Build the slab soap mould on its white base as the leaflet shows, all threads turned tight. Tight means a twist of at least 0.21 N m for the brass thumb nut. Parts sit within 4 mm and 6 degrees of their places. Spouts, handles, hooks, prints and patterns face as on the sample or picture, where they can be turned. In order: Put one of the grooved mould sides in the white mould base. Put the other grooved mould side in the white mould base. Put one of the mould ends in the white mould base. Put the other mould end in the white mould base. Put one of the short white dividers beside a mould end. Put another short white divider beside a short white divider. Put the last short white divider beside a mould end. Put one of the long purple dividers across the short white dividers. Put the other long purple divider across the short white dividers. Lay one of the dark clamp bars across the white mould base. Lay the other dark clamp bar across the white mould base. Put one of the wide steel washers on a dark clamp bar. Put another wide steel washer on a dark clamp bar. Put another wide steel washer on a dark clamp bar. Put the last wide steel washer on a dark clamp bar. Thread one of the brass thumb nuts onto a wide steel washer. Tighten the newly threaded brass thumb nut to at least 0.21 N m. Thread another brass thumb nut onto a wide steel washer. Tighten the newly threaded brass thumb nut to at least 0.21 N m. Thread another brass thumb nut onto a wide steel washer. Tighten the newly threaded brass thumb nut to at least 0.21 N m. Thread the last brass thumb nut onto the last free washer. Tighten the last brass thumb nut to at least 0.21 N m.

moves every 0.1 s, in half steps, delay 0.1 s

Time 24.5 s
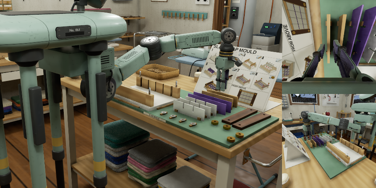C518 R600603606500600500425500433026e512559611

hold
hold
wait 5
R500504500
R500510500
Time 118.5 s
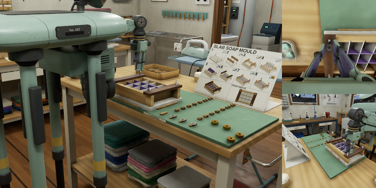C518 R497593662500600500566500425021e420558623

hold
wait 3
R505502503
R507504507
R511504509
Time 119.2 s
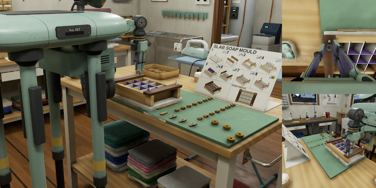C518 R498594662500600500566500425021e420558623

R511504509
R508506505
R503508502
R500510500
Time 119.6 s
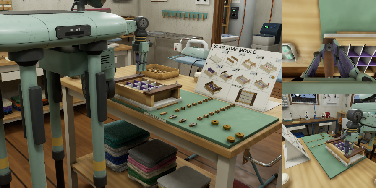C518 R499595664500600500566500425021e422558624

R498508499
hold
hold
hold
R502506501
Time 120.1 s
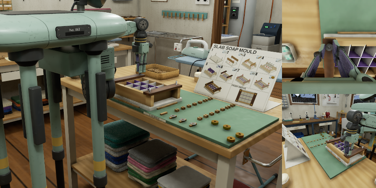C518 R499596664500600500566500425021e422559624

R502512501
R500516500
R500514500
R500510500
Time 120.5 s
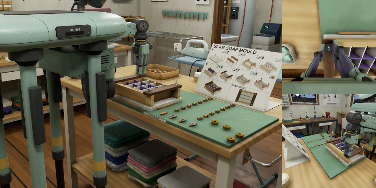C518 R499598664500600500566500425021e421560624

R500506500502500501513
hold
R501500498500500500500
hold
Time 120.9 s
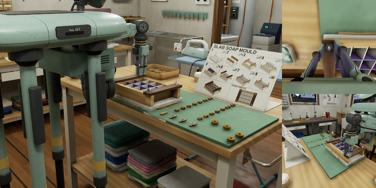C518 R499599664500600500567501425032e421560624

hold
hold
R500492500
R501482498
R504462490
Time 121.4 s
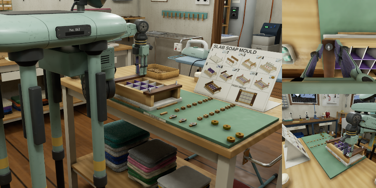C518 R500598664500600500567500425034e421560624

R509450475
R518456445
R527474418500500500506
R536488393
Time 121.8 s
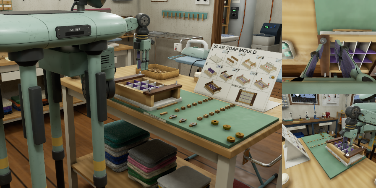C518 R502590656500600500566500425034e422555623

R541496377
R542500368
R544500369
R541500373
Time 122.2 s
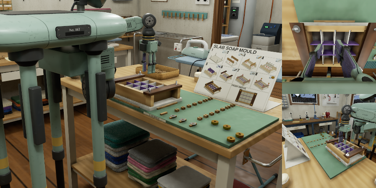C518 R510589632500600501566501425040e422551621

R544502369e537476502
R544502369e553496517
R545502368e566500522
R544506369e582506527
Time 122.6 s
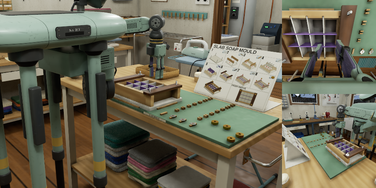C518 R518589605500600501566501425040e430546621

R542516368e598512528
R544538369e609518525
R542558371e623528522
R540574379e627534515
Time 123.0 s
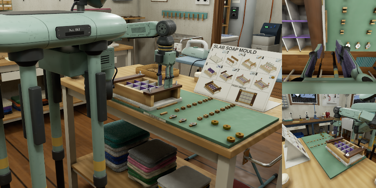C518 R527594579500600501566501425040e449548626

R537582387e630542507
R529576415e600532498
R520564442
R509542470
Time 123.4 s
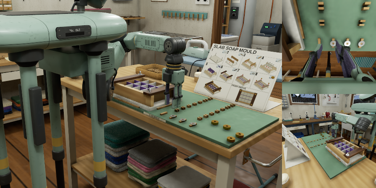C518 R534610559499600501566501425040e474554627

R503524488
hold
R502502501
hold
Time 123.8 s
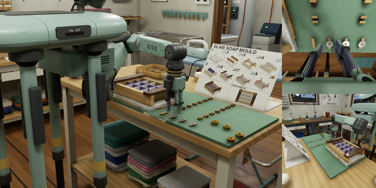C518 R534614556500600501566501425040e478555627

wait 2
R500504500
R502508501
R502518501
R502524501
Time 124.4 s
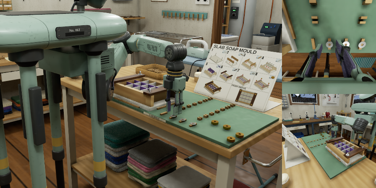C518 R534615556500600500567500425040e478555627

R500522500500498500500
R500514500500496500473
R500506500500498500500
R500502500500502500500
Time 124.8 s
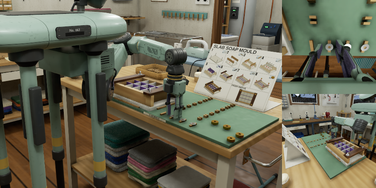C518 R535619556500600500568500426040e479557627

R500500500500504500500
hold
hold
hold
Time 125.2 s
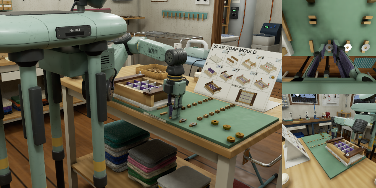C518 R535619556500600500566500425022e479557627

hold
R500494500
R502482504
R503458521
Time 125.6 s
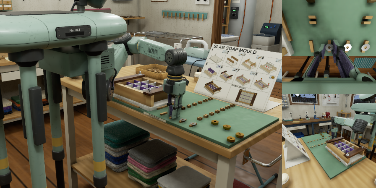C518 R535619556500600500566500425021e479557627

R505434541
R509414576e449496511
R513408604
R516414625
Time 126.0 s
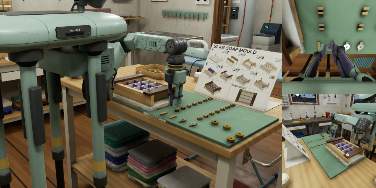C518 R536607564500600500566500425021e472555628

R516424633
R515450634
R516474630
R515496615e471498501
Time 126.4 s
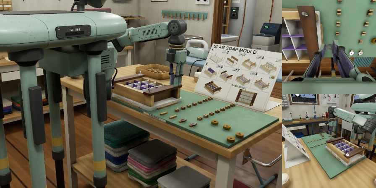C518 R539592590500600499566499425021e462556630

R512506595e476490497
R508514564e482496498
R505516534
R503512514
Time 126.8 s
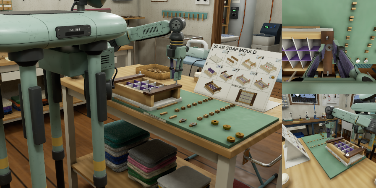C518 R541592610500600499566500425021e457556630

hold
hold
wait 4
R502502501
R505502503
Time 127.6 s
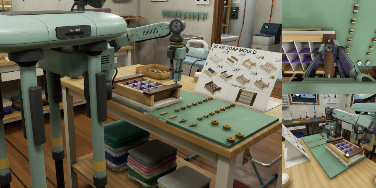C518 R542593611500600500566500425021e457557630

R509504508
R513504510
R511502509
R506502506
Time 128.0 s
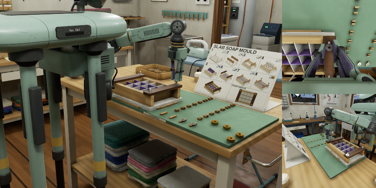C518 R543594612500600500566500425021e458557631

R502506504
R502508501
R500508500
R500508500
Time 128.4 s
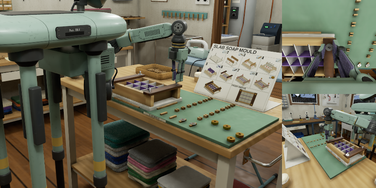C518 R544595614500600500566500425021e459558631

hold
R500502500
hold
hold
R500506500
